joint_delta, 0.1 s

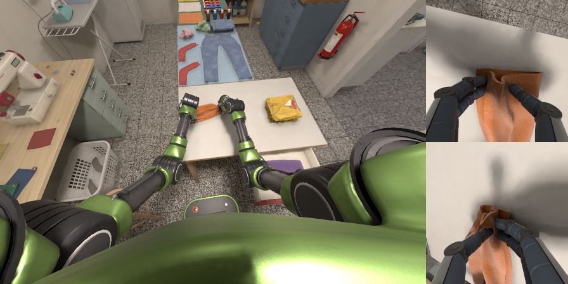R joints -3 15 85 16 -41 162, 701 -158 846, 34 9 -93, -90 -24 -36, 0, tips 0 -14 146, 12 3 146, -12 4 147. L joints -21 28 72 -19 -61 -152, 680 31 840, 4 0 -100, 100 7 4, 39, tips 0 29 146, 12 -27 147, -12 -27 146. Torso joints 613. Base. Head -9 63. Camera 96 -10 1599, 45 -7 -89, -15 -99 0

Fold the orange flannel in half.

R498513518479444523499t500530483i500479488m500478487 L500499496499504502502t500500500i500499500m500499501 B500500500
